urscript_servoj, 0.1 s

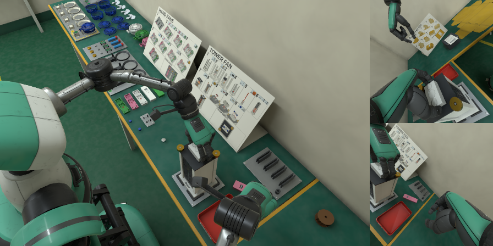R joints 76 89 -44 115 93 -76 13, 451 -355 333, 0 0 -100, 97 25 0, 5, tips 15 33 125, 15 61 126, 7 43 74, -10 40 66, -21 39 60. L joints 95 18 -78 85 101 -66 -26, 478 -104 252, 5 -1 -100, 1 100 -1, 58, tips 15 -9 124, 24 -81 125, 6 -82 125, -10 -41 58, -21 -40 53. Torso joints 247. Base. Camera 214 -474 985, 31 53 -79, 84 -55 -4
servoj([1.3272, 1.5545, -0.7744, 2.0070, 1.6184, -1.3293, 0.2203]) # right
rq_move(243) # right
set_thumb([0.015, 0.033, 0.125]) # right
set_index([0.015, 0.061, 0.126]) # right
set_middle([0.007, 0.043, 0.074]) # right
set_ring([-0.010, 0.040, 0.066]) # right
set_little([-0.021, 0.039, 0.060]) # right
servoj([1.6572, 0.3185, -1.3575, 1.4881, 1.7559, -1.1548, -0.4620]) # left
rq_move(102) # left
set_thumb([0.015, -0.009, 0.124]) # left
set_index([0.024, -0.081, 0.125]) # left
set_middle([0.006, -0.082, 0.125]) # left
set_ring([-0.010, -0.041, 0.058]) # left
set_little([-0.021, -0.040, 0.053]) # left
set_torso([0.247])
set_base([0.000, 0.000, 0.0000])

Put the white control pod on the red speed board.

servoj([1.3288, 1.5476, -0.7731, 2.0001, 1.6161, -1.3342, 0.2185]) # right
set_thumb([0.015, 0.032, 0.125]) # right
set_little([-0.022, 0.039, 0.059]) # right
servoj([1.6497, 0.3164, -1.3622, 1.4840, 1.7554, -1.1595, -0.4671]) # left
rq_move(141) # left
set_thumb([0.017, -0.035, 0.120]) # left
set_index([0.023, -0.069, 0.124]) # left
set_middle([0.006, -0.070, 0.123]) # left
